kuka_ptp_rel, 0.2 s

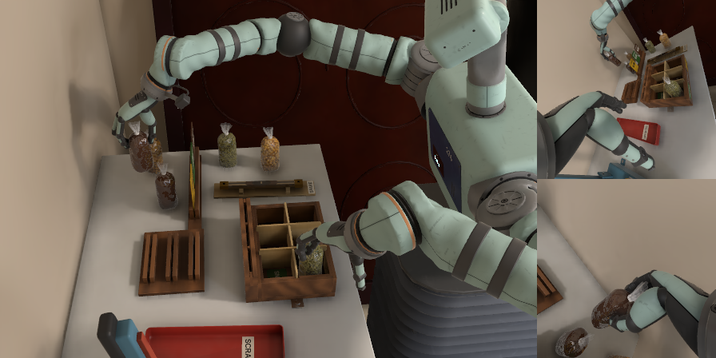R joints 104 47 -73 60 99 -75 52, 728 -156 195, 1 -1 -100, 99 16 1, 33, tips 13 15 104, 18 62 105, 4 60 105. L joints 75 117 -40 131 142 -65 13, 396 267 250, 1 0 -100, -71 71 -1, 81, tips 13 10 103, 18 -89 104, 3 -89 106. Torso joints 165. Base. Camera 545 837 923, -7 -76 -65, -100 9 0

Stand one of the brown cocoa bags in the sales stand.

R: PTP_REL {A1 0.85, A2 3.83, A3 1.10, A4 11.06, A5 2.05, A6 -2.55, A7 2.72}
R: GRIP(30.8)
L: PTP_REL {A1 -0.02, A2 -0.05, A3 -0.01, A4 -0.05, A5 -0.02, A6 -0.02, A7 -0.01}
